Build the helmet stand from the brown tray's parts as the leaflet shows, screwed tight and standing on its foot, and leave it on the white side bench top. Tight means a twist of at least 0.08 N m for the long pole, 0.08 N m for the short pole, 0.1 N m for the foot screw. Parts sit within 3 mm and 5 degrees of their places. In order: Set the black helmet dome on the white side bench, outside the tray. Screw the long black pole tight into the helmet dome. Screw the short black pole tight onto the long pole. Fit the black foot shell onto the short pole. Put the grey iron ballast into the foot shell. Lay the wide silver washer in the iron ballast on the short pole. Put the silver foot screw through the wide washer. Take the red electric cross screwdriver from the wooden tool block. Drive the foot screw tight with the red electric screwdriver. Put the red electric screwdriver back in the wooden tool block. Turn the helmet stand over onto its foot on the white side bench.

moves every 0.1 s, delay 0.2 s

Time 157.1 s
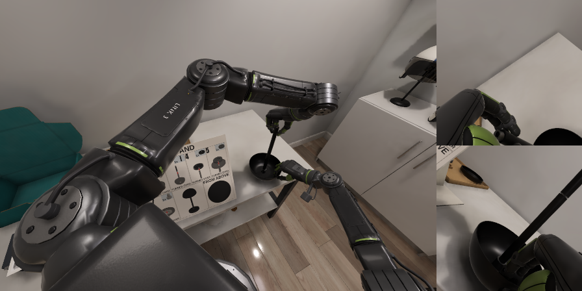C547 R569655349477593529443463573000t515538624i523551624m507552626r490543556l478541551e586604246 L557601363500600500541500409008t517465623i523443624m507441624r490457556l478458551e494541335 E537546

L499499498500556500500
L499499498499556500500t498490497i499503499m499506497e453506509
L499499498499555499500e461504505
L499499499500549499500
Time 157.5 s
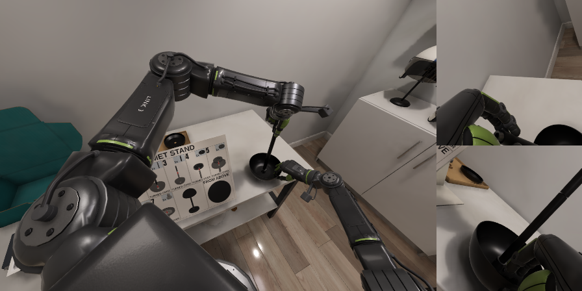C547 R569655349477593529443463573000t515538624i523551624m507552626r490543556l478541551e586604246 L557601363499600500460500408008t517465623i523443624m507441624r490457556l478458551e473539342 E537546

Rt501511496i499494498 L499499499500542499500e481506501
L500499499500538499500
L500499500500537499500
L500498501500537499500
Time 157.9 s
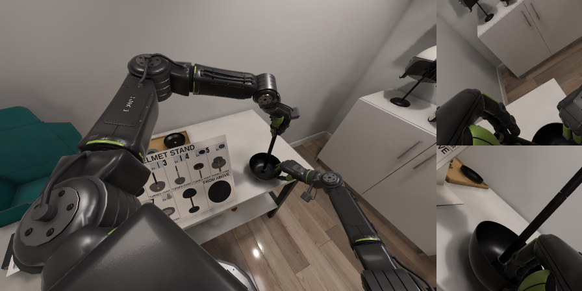C547 R569654349477593529443463573000t514538624i524551624m507552626r490543556l478541551e587604246 L557600362499600500411500455008t517465623i523443624m506442624r490457556l478458551e461541343 E537546

L500498500499538499500e511531503
L501498499499541500500e522539500
L500498500500546500500e535536497
L500499499500548500500t497490496
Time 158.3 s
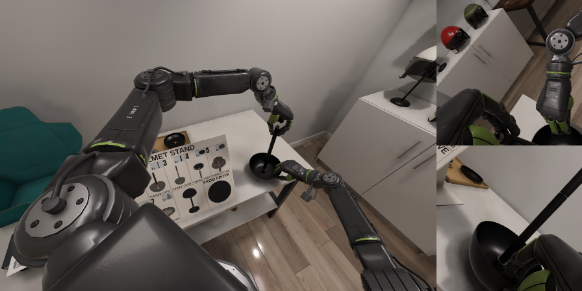C547 R569655349477593529443463573000t514538624i524551624m507552626r490543556l478541551e586604246 L557601363500600500400500509008t516465624i523443624m506442624r490457556l478458551e461550344 E537546

L500498498500546500500
L500498499501543500500t497491497
L499498499501530500500t499496499i500501500m500503499
L499498498501513501500t501500500i500499500m500499500
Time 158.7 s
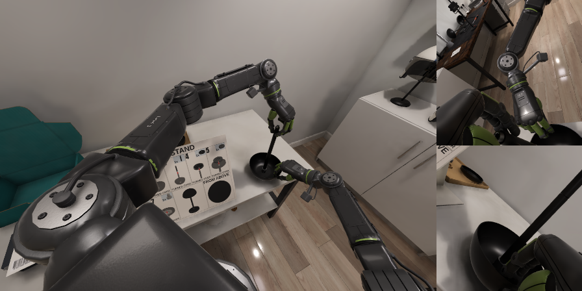C547 R569654349477593529443463573000t514538624i524551625m507552626r490543556l478541551e586604245 L556601363501600499428501570008t516465623i523443624m506441624r490457556l478458551e477559341 E537546

Lt501502500i500497500m500497500
Lt500503500i500496500m500497500
L499499498501487500500t500503500
L500499498500471500500i500499500e461504511
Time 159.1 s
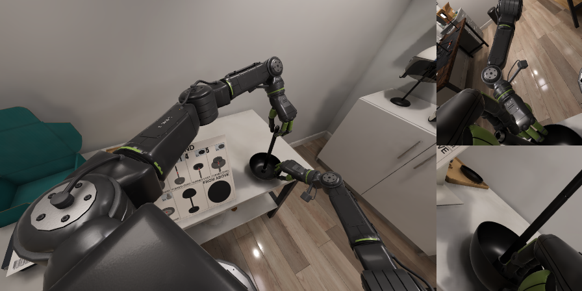C547 R569655349477593529443463573000t514538624i524551624m507552626r490543556l478541551e586604245 L556601363500600500443500582012t516467623i523440624m506439625r490457556l478458551e488557338 E537546

L499499498500461500500
L499499497500455499500
L500500496500453499500
L500499497499454499500
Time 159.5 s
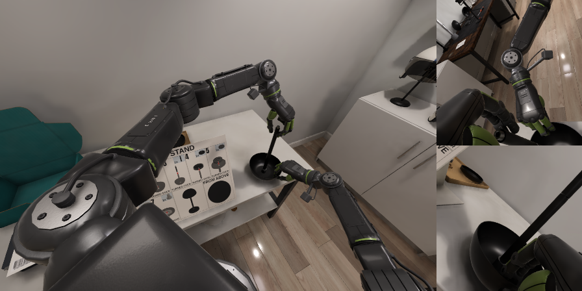C547 R569655349477593529443463573000t514538624i524551624m507552626r490543556l478541551e586604245 L556601363499600501414499551016t516469623i523439624m506437625r490457556l478458551e475558342 E537546

L501498498499457499500
Rt502511497i498493497 L501499498500459499500
L501499497500459499500
L501499498500457500500
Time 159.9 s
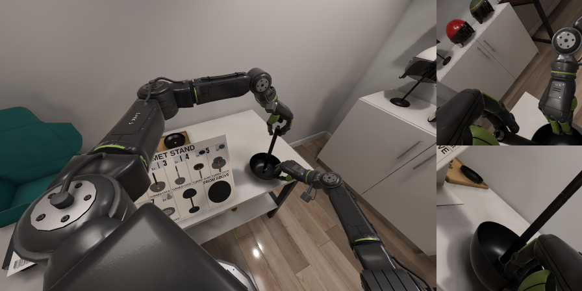C547 R569655349477593529443463573000t514538624i524551624m507552626r490543556l478541551e586604246 L557601363500600500401500488016t516469623i523438624m506437625r490457556l478458551e460557344 E537546

L501499499500455500500
L502499499500451500500
L501499500500447500500
L501498500500444500500e544496495
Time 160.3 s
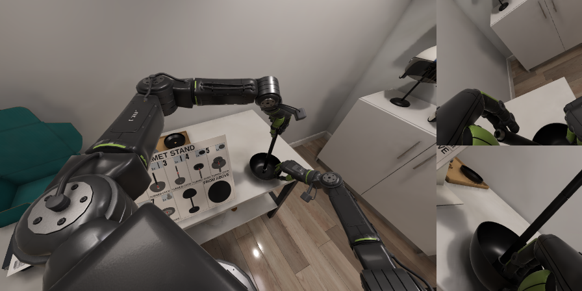C547 R569655349477593529443463573000t514538624i524550624m506552626r490543556l478541551e586604246 L557601363500600500428500431016t516469623i523438624m506437625r490457556l478458551e461553344 E537546

L501499500500443501500m500499500
L501498499500443501500t499501500i500498500r500500503l500502504e553500487
L500499499500443501500m500498500r500501504l500501503
L499500499500443501500r500500503l500500503e553492478
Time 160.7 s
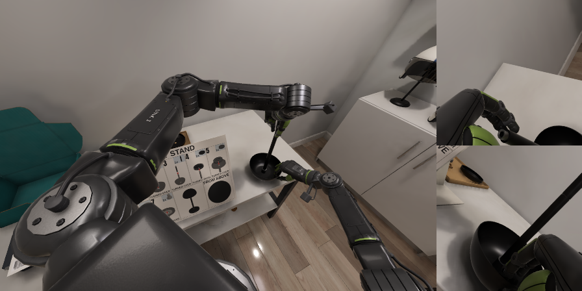C547 R569655349477593529443463573000t515538624i524550624m506552626r490543556l478541551e586604246 L557601364501600500501500400017t516469624i523438624m506437625r490457556l478458551e477552342 E537546

L498501498499444501500t499497501i501502501m501504501r500502508l501501506e553484475
Re500501501 L499497500500449501500t500502501m501503501l501502506e547485472
L499497500500455500500i500503500m500504500
L499497499501466500500t501498500i499500500m500501500r500500501e534502474
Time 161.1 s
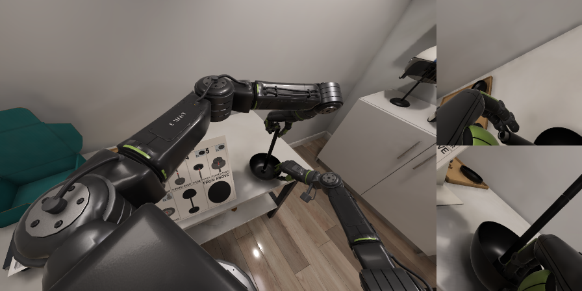C547 R569655349477593530443463573000t515538624i524550624m506552626r490543556l478541551e586604246 L557602363500600500574499433017t515470624i524438625m506438625r490459564l478460557e498550334 E537546

L498498498500482500500t501491498i499502499m500502498r500500499l500500499
Lt501487497i499504499m500504498r500500497l501500497
Lt501486496i499506499m500506498r500500497
Lt500493498i500502499m500504499r500500497l501499497
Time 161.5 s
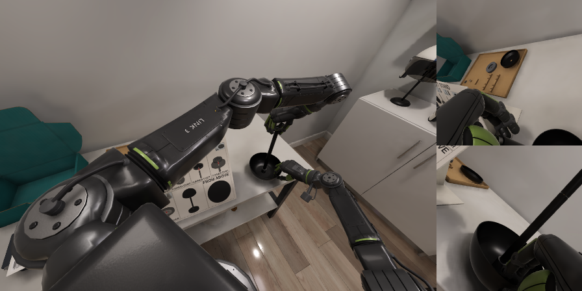C547 R569655349477593529443463573000t515538624i524550624m506552626r490543556l478541551e586604246 L557600364500600500595500468012t515467624i523440625m506440624r490460566l478461559e511547325 E537546

Lm499505498r500500497
Li501500500m499506498r500500497l500500498
L499500499t500494498i500501500r500500497l500500498
Lt500493498r500500497l500500498
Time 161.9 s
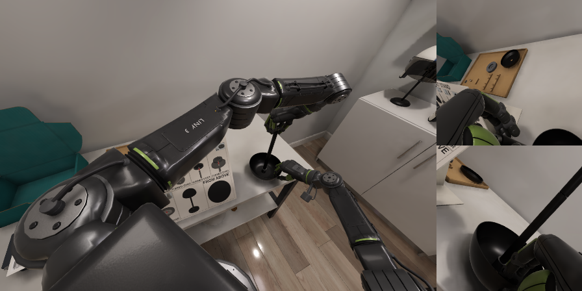C547 R569655349477593529443463573000t515538624i524550624m506552626r490543556l478541551e586604246 L557600364500600500595500467008t516465623i523443623m506440625r490460561l479460555e511547325 E537546

L498500498t500492498l500499498
L498500498r500499498l500499498
Rt503511496m499496498 Lt500491498i500501500m500506498
L499500499500502500500t500490497i500502500m500507497r500499498l500499499
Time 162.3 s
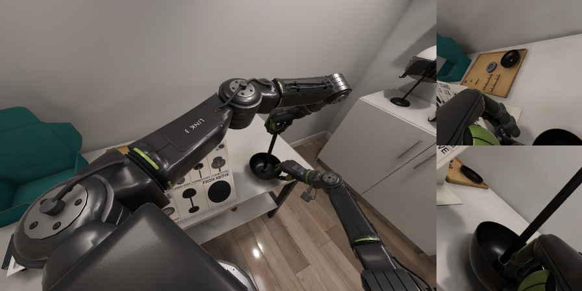C547 R569655349477593529443463573000t514538624i524550624m506552626r490543556l478541551e586604246 L557600364500600500594500467007t516465623i523444624m506441625r490460558l479460553e511547325 E537546

L499501498500515500500r499499499l500499499
L499501498500530500500t499490497i500502500m500509497
L498500498500540500500r500498499
L498501498500548500500e461487522
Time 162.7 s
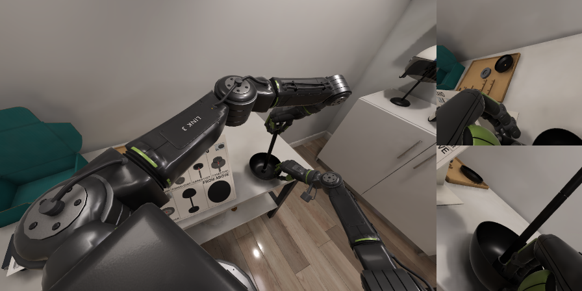C547 R569655349477593529443463573000t515538624i524551624m506552626r490543556l478541551e586604246 L557600364500600500589500454005t517463623i523446624m506441624r490459557l478459551e509547327 E537546

L498501498500554500500
L498502498499557500500t496491497i500499500m499506497e453488519
L498502497499558500500t495493498
L498502497500558500500m500505498
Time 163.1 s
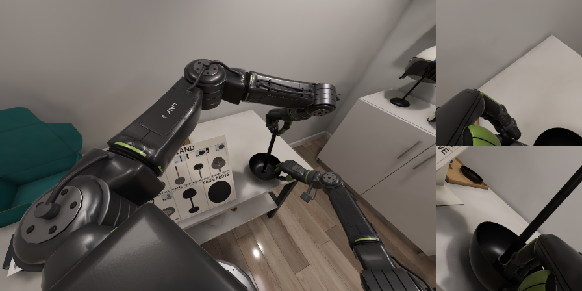C547 R569655349477593530443463573000t515538624i524551624m506552626r490543556l478541551e586604246 L557601363501600500536500407004t518464624i523447624m507442625r490457556l478458551e493542336 E537546

L498502497500557500500m500506498e451503511
L498502498500556500500t495492497
L497502498500555500500e463506505
L497502499500548499500
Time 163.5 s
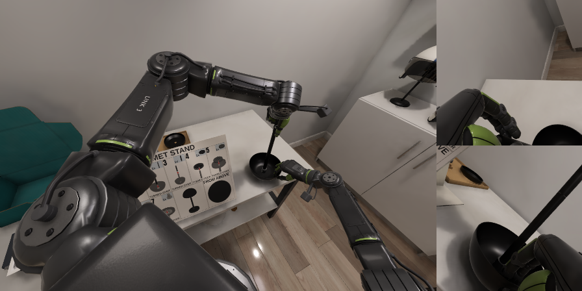C547 R569654349477593530443463573000t515538624i524551624m506553626r490543556l478541551e586604246 L558600363500600500455500411005t518464624i523446624m506442625r490457556l478458551e472539342 E537546

L498502500500541499500e482506501
L499502499500539499500m500507497
L498502499500538500500
L498501500500537500500t495492497m499508497
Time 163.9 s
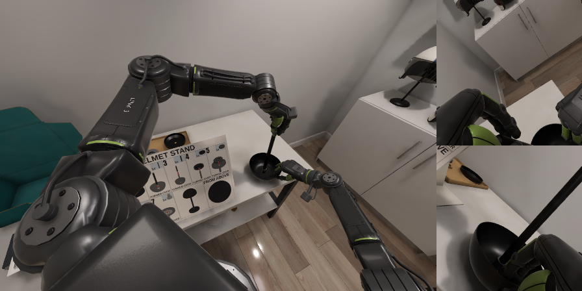C547 R569654349477593530443463573000t515538624i524551624m506553626r490543556l478541551e586604246 L557600363500600500409500459005t518463624i523446624m506441625r490457556l478458551e461541343 E537546

L499501500500538500500i500501500m499508497e510533502
L499501500500541500500e523540500
L498501500500546500500e536533497
Rt501510497i497492496 L498501500500548500500t495492497
